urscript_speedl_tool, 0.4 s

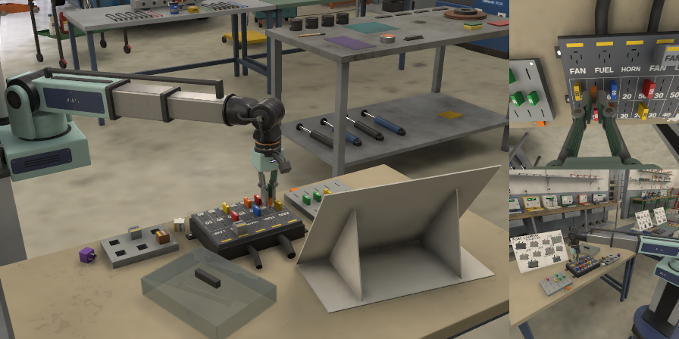R 21 715 1375, 0 100 0, -88 0 -47, 8. Base. Camera 812, -1 42 91, 100 2 0

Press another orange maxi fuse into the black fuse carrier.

speedl(in_tool([-0.001, 0.000, 0.009, 0.01, -0.01, 0.00]), a=5)
rq_move(255)
set_base([0.000, 0.000, 0.000])
